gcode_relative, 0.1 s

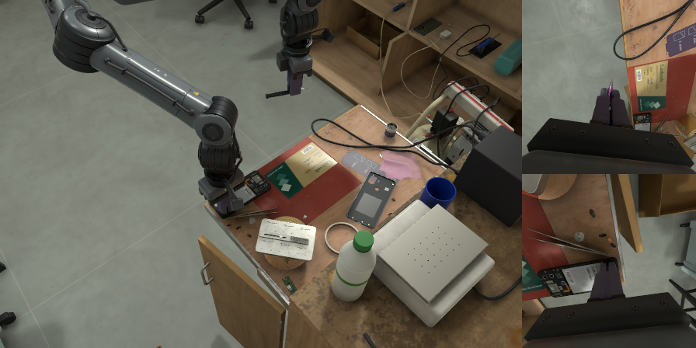R 545 7 779, -2 -1 -100, 35 -94 0, 3. L 323 260 898, 0 0 -100, 100 0 0, 8. Camera 1135 -69 1696, -57 17 -80, 29 96 -1

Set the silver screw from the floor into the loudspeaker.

T1 G91 G1 X0.0 Y-0.3 Z0.1 A0.0 B0.0 C0.0 S6.1
T2 G91 G1 X0.0 Y0.0 Z0.0 A0.0 B0.0 C0.0 S5.9
